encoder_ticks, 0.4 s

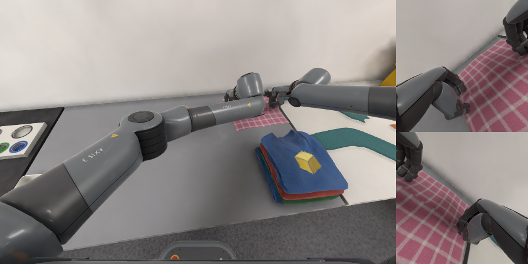R joints 81 74 -102 89 76 -28 38, 692 -351 804, 1 -1 -100, 99 14 1, 0, tips 16 46 120, 24 56 124, 6 55 124, -13 52 121. L joints 77 -2 -73 51 36 -74 82, 668 -166 809, 2 0 -100, -99 -13 -2, 29, tips 17 -24 123, 26 -70 125, 6 -70 124, -15 -70 121. Torso joints 542. Base. Head 0 50. Camera 127 0 1292, 64 0 -77, 0 -100 0
2966,2889,883,3056,2909,1734,2478,0,16,46,120,24,56,124,6,55,124,-13,52,121,2927,2030,1217,2626,2459,1208,2978,29,17,-24,123,26,-70,125,6,-70,124,-15,-70,121,542,0,0,2048,2048,2617

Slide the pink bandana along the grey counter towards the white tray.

2964,2887,883,3055,2907,1735,2480,0,22,70,107,23,39,116,6,47,119,-13,53,121,2938,2033,1196,2628,2480,1215,2988,33,17,-22,123,25,-71,125,6,-71,124,-15,-71,121,542,0,0,2048,2048,2616
